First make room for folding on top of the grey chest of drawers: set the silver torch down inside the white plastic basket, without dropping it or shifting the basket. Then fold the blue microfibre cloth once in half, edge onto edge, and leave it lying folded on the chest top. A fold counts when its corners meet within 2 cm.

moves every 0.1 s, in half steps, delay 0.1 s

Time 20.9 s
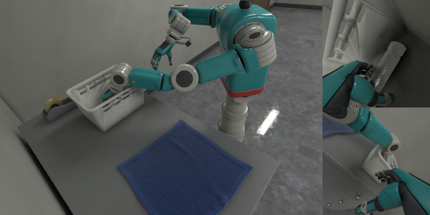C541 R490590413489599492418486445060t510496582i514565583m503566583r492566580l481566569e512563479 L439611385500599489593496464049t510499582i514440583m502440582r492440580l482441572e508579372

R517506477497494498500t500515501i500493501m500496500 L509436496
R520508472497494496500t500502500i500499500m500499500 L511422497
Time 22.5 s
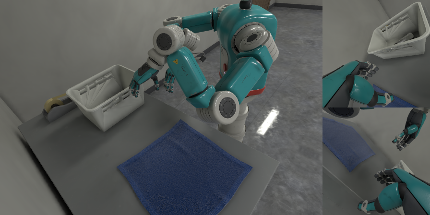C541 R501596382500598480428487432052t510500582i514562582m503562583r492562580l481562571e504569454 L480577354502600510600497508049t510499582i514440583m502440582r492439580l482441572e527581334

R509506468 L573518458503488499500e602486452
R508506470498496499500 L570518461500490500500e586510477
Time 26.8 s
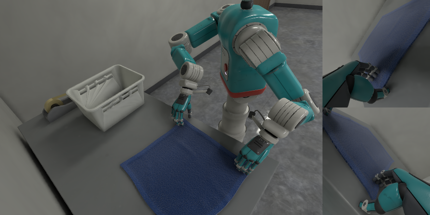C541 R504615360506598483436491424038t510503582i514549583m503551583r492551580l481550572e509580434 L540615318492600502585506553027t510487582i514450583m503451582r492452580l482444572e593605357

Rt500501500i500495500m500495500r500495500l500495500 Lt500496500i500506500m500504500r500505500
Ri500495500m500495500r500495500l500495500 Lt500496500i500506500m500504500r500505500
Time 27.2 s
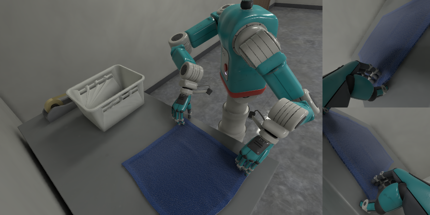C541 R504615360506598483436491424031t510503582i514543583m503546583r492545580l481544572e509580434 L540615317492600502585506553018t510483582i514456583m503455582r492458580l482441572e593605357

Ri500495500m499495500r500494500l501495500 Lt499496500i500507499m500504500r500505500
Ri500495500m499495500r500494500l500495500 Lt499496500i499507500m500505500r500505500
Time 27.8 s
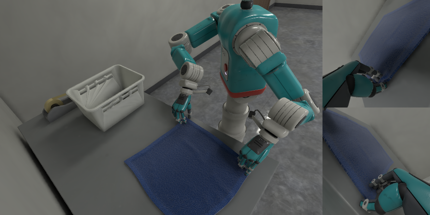C541 R504615360506598483436490424022t510504582i514533583m503538583r492536581l482535572e509580434 L540615318492600502585506553008t510479583i514462584m503462583r492466581l482441572e593605357

Rm500495500r500494500l501496500 Lt500491499i499504499m500505500
Rm500495500r500495500 Lt501495498m500506499
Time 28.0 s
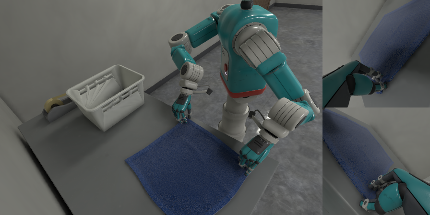C541 R504615360506598483436490424019t510504582i514530582m503535582r492532580l482532572e509580434 L540615317492600502585506553005t509480584i515465584m503464583r491470581l482441572e593605357

Rm500496500 Lm500506499
Rm500496500 L503502502t502495498
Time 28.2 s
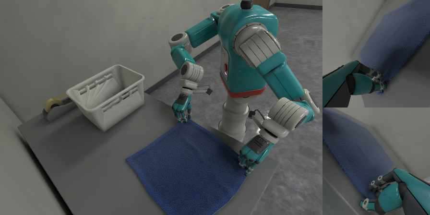C541 R504615360506598483436490424017t510504582i514529581m503532582r492529581l482530572e509580434 L540615318492600502585506553005t508480584i514464584m503466584r492471581l482441572e593605357

Rt500517499i499496498m500499499 Lt504474490i499513494m500505496l500502501
Rt502535490i497487492m500494496 Lt507459476i498521488m501510493l500503501
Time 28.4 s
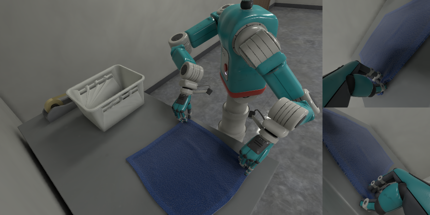C541 R504615360506598483436490424015t510504582i514528581m503530582r492528580l482530572e509580434 L540615318492600502585506553005t508480583i514465583m503467584r492471581l482441572e593605357

Rt505545477i496481486m501490493 Lt511454461i497527482m501513491l500504501
Rt506540472i496481484m501488492 Ll500502500
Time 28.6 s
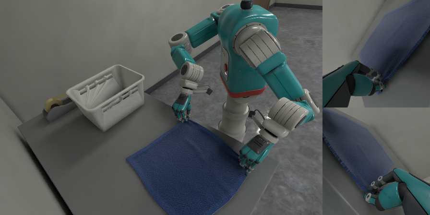C541 R505615360506598483436490424002t510516581i513526580m504529581r492528580l482530572e509580434 L540615318492600502585506553002t508477583i513465583m502466583r491470581l482443573e593605357

Rm501487493
Rt506539471
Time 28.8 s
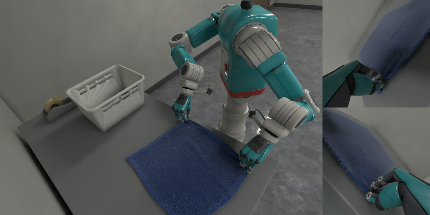C541 R505615360506598483436490424000t511517581i513526580m503528581r492528580l482530572e509580434 L540615318492600502585506553000t509476583i514465583m503466583r491470581l482445573e593605357

Rt506539471 Ll500501500
Rt506539471
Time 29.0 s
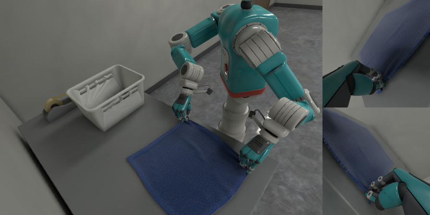C541 R505615360506598483436490424000t511518581i513527580m503527582r492528580l482530572e509580434 L540615318492600502585506553000t509476583i514465583m503466583r491470581l482445572e593605357

R501498503t506540470m502489492 L501498503
R500480504497498501500 L500480504502502501500l500501500
R498458508495498502500 L497458505504504500500m501514491
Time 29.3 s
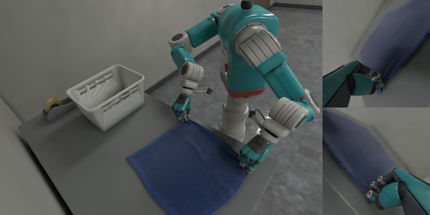C541 R505615360506598483436491424000t511518581i514527581m503526582r492528580l482530572e509580434 L540614318492600502585506553000t509476583i515465583m503466583r491470581l482445573e593605357

R497440510491498504500i495479483 L494440506504506500500l500501500
R497428510488496505500 L493428508506508501500
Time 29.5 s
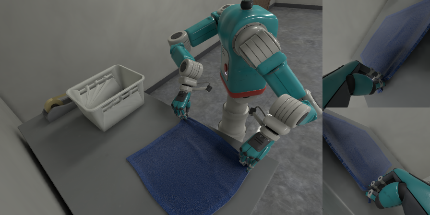C541 R504611361506598481437489423000t511519581i514528581m503526582r492528580l482530572e508578435 L539611318492600504585505552000t509476583i515465583m503466583r491470581l482446573e593603354

R496418511487494507500e486446522 L492418510511510501500l500501500
R494412515484494507500e486432524 L490412510513512501500e491440429
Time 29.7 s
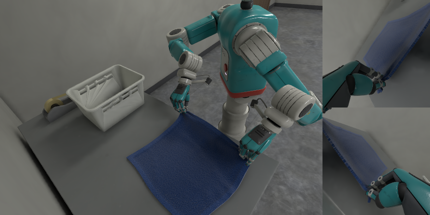C541 R503603361504597477438485423000t511520581i514528581m503527582r492528580l482530572e506575437 L538603319492599506587504550000t509476583i515465583m503466583r491470581l482447573e592601348

R494410515483494506500e491434529 L486410513513512501500l500501500e487434429
R494412515483494506500 L486412513513512501500e474440435
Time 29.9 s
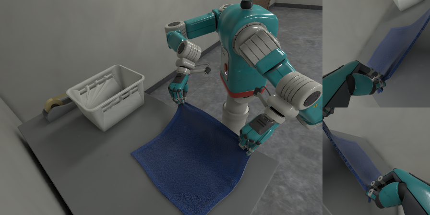C541 R502594362502596472440479423000t511520581i514528581m503527582r492528580l483530572e505567440 L537594319492599511589502546000t509476583i515465583m503466583r491470581l482447573e591595341

R495422513485494506500 L489422512511512501500l500501500e474448449
R496436511488496505500 L491438509509510500500e484448463
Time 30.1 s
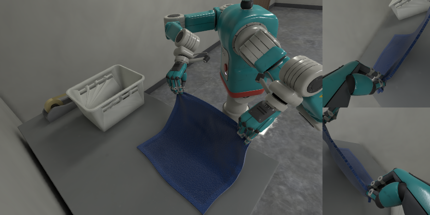C541 R502585363501594466442473423000t511521581i514528581m503527582r492528580l483530572e504562443 L535585321493598516591500542000t509476583i515465583m503466583r491471581l482448573e588588334

R498458508491496504500 L494458506506506501500e494460478
R499476506494498503500 L499474506l500501500e495480488
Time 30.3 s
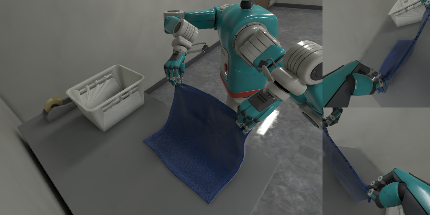C541 R501578364500592462444468423000t511521581i514528581m503527582r492528580l483530572e504559445 L534578322493598520592499539000t509476583i515465583m503466583r491471581l482448573e587583330

R503488504 L502488505502502501500e492494493
hold
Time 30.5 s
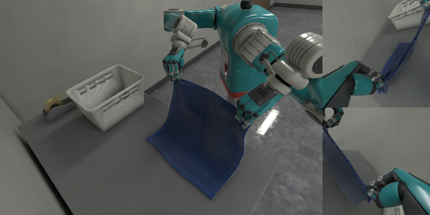C541 R500575365499592460445466424000t511521581i514528581m503527582r492528580l482530572e504558446 L534575322493597521593499538000t509476583i515465583m503466583r491471581l482448573e586580329

L502500501500500500500l500501500
hold
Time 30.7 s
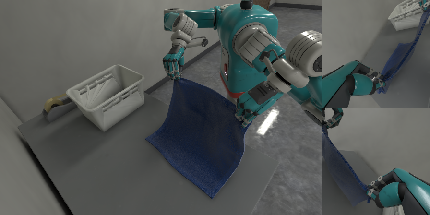C541 R500574365499591459445465424000t511521581i514528581m503527582r492528580l482530572e504558446 L534574322493597522593498537000t509476583i515465583m503466583r491471581l482449573e586580328

hold
Ll500501500
hold
R500514500497500501500 L502512501498500499500
